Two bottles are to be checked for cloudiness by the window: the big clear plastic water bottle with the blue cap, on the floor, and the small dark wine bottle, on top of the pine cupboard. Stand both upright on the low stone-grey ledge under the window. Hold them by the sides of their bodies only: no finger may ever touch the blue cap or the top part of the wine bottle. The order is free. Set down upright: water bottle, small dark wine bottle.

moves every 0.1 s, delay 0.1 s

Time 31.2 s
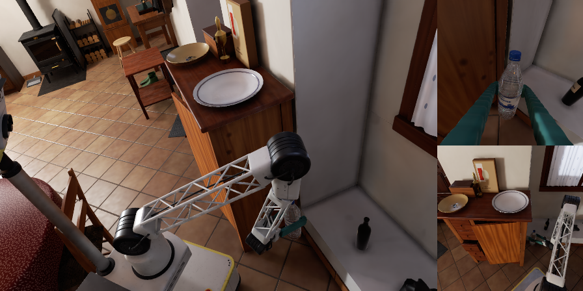C540 R533858493547559565581499442089e522672426

R544465505501513500500
R548470507500512499500
R551477508500510499500
R553482509500508499500
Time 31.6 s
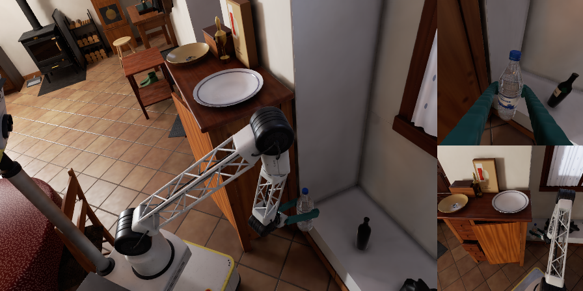C540 R554843496560559554567500426089e512655441

R554487509500507499500
R554490509500506499500
R554493510500505499500
R553495510500505499500
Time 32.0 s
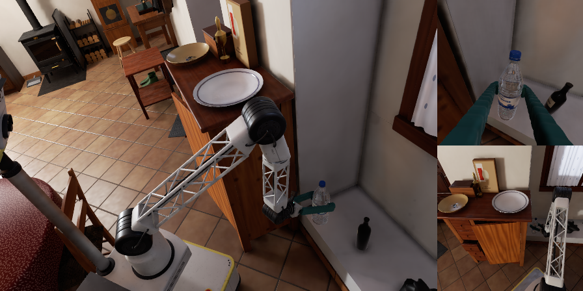C540 R577840501564559548560500420089e507649449

R548500509500505499500
R541507508500504499500
R530515506500503499500
R519520503
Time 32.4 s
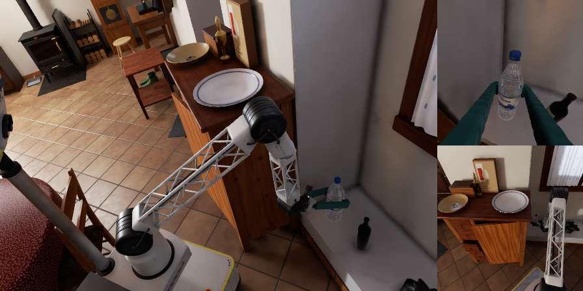C540 R596844505567559544556500417089e508652454

R510517501
R504511500
R501504500
hold
